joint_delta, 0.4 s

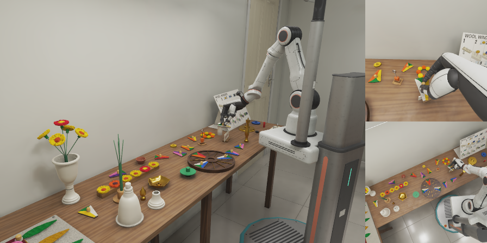R joints 2 18 134 -55 -28 82, 572 112 144, 2 43 -90, 100 -3 1, 2, tips 21 48 176, 23 79 178, 9 64 89, -15 61 79, -32 59 72. Torso joints 578. Base. Camera -822 1271 681, 82 -49 -29, -51 -86 1

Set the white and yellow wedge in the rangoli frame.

R407503510467472520498t501511497i502489496m500500500r500500500l501500501
